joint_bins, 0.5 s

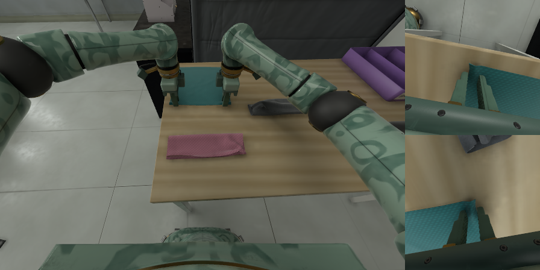R joints 89 14 -64 70 111 -127 5, 630 -91 14, 0 2 -100, -100 0 0, 19. L joints 111 18 -103 71 125 -95 -8, 630 105 13, 0 0 -100, 100 1 0, 18. Torso joints 164. Base. Head 0 57. Camera 220 0 400, 54 0 -84, 0 -100 0

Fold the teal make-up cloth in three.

129 126 129 122 126 129 124 24 127 126 129 122 128 127 125 22 128 128 128 128 128 128
